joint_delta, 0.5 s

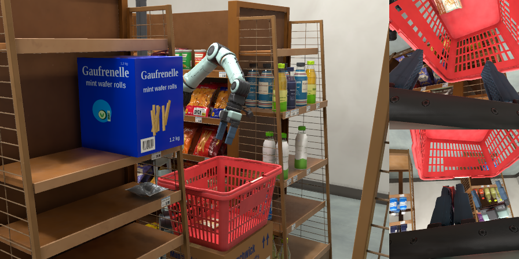R joints -6 25 15 105 16 28 -67, 423 43 979, 22 63 -74, -92 38 5, 9. L joints 31 27 16 86 -6 58 -97, 419 316 900, 6 -32 -95, 98 17 0, 94. Torso joints 316. Camera 2266 -65 1295, -97 14 -18, 14 99 -1

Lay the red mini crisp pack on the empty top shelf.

R414304378538354594808498 L500500500500500499500500
